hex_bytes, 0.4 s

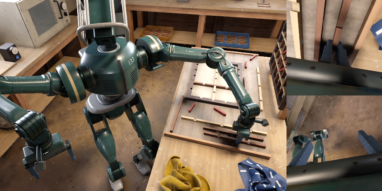R -330 645 384, 0 100 0, -85 0 -53, 110. L 423 889 642, 0 100 0, -33 0 -94, 11. Base. Camera 1715, -3 67 75, 100 5 0

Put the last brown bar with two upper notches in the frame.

8008008008008008000007FE7F871C800800800FFE800800800
